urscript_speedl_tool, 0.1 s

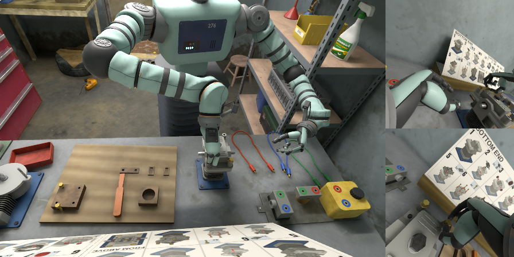R 85 516 366, 0 100 1, 3 1 -100, 7, tips 15 25 91, 15 51 93, 5 38 52. L 314 521 440, -96 26 -8, -9 0 100, 12, tips 13 -22 104, 13 -56 105, 5 -37 62. Base. Camera 678, 4 72 69, 100 -6 0

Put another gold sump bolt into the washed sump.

speedl(in_tool([0.000, 0.004, -0.001, -0.02, -0.03, -2.23]), a=5) # right
rq_move(221) # right
set_thumb([-0.011, 0.013, 0.001]) # right
set_index([0.000, 0.000, 0.000]) # right
set_middle([0.000, 0.000, 0.021]) # right
speedl(in_tool([0.000, 0.000, 0.000, 0.00, 0.00, 0.00]), a=5) # left
rq_move(217) # left
set_thumb([0.000, 0.000, 0.000]) # left
set_index([0.000, 0.000, 0.000]) # left
set_middle([0.000, 0.000, 0.000]) # left
set_base([0.000, 0.000, 0.00])
